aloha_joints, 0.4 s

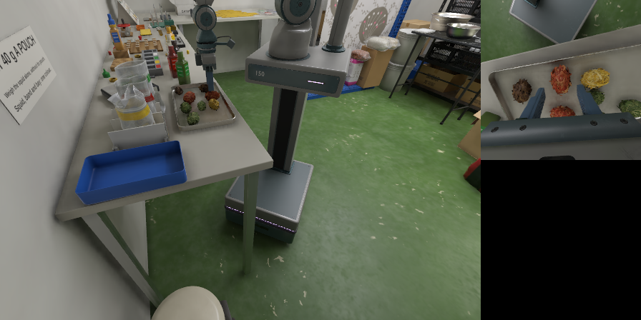R joints 61 31 2 144 -11 5 6, 213 -257 891, 0 0 -100, 81 59 0, 54. Torso joints 602. Base. Camera 938 191 1236, -69 -30 -66, -40 92 0
[1.060, 0.541, 0.030, 2.507, -0.194, 0.093, 0.100, 0.49, 0.602, 0.000, 0.000, 0.000]

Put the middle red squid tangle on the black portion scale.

[1.034, 0.538, 0.017, 2.530, -0.176, 0.071, 0.124, 0.49, 0.602, 0.000, 0.000, 0.000]
